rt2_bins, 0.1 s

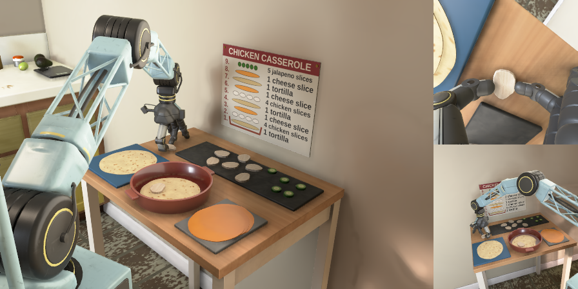R 880 301 868, 0 0 -100, 98 21 0, 32, tips 0 -30 158, 30 115 165, 0 25 160, -30 113 166. Base. Camera -273 -534 1496, 80 44 -40, 49 -87 2

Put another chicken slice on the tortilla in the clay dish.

0 129 128 129 128 128 128 227 128 128 128 128 128 128 128 128 128 128 128 128 128 128 128
